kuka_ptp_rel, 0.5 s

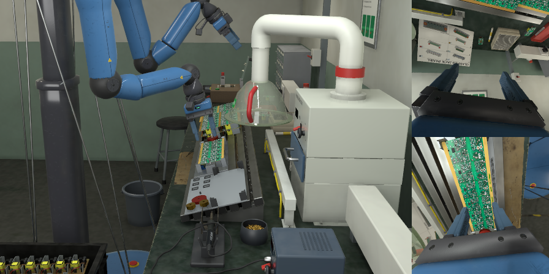R joints -41 -3 98 -10 -84 -48, 392 10 131, 26 1 -97, -97 1 -26, 53. L joints 14 6 139 0 -103 -14, 502 323 428, 64 16 -75, -6 99 16, 94. Torso joints 803. Base. Camera 452 -1659 608, -3 96 -28, 100 4 0

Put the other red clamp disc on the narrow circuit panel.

R: PTP_REL {A1 21.06, A2 -11.47, A3 9.69, A4 4.74, A5 4.51, A6 -20.79}
L: PTP_REL {A1 -0.10, A2 0.02, A3 -0.02, A4 -0.08, A5 -0.01, A6 0.04}
